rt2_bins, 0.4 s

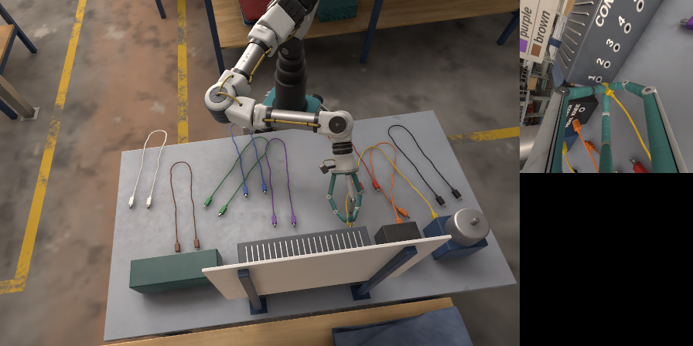R 521 -686 59, 46 -66 -59, -34 49 -81, 8, tips 0 -6 197, 11 5 199, -11 5 199. Base. Camera 506 -1121 1039, -27 40 -87, 88 47 -6

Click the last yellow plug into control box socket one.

0 134 119 128 132 130 137 237 128 128 128 129 129 128 128 129 128 128 128 128
